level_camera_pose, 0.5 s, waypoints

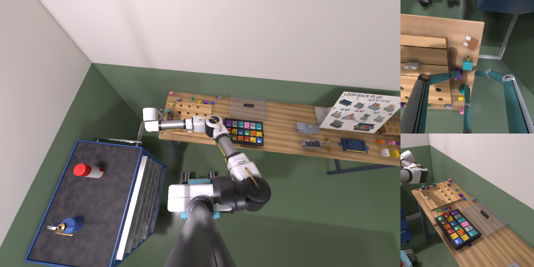R -281 1024 504, 1 94 34, -85 -17 50, 43, tips 0 -28 200, 24 14 199, -24 14 200. Base. Camera 1083, 0 93 36, 100 0 0
R430756376501594534415483550043t500500500i500500500m500500500 B500500500

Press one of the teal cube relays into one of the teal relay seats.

R430766376505594533422483560043
